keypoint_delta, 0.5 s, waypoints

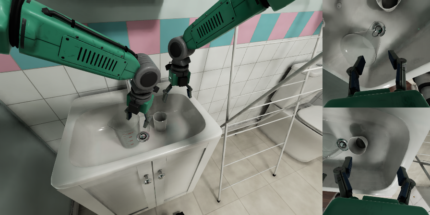R 71 356 461, 0 100 -1, 97 0 26, 104. L -92 370 340, -21 97 8, 91 22 -36, 60. Base. Head -15 41. Camera 543, 0 67 75, 100 0 0

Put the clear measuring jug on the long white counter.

R499502507500500503500499503 L510503498493499502504500503 B500500500
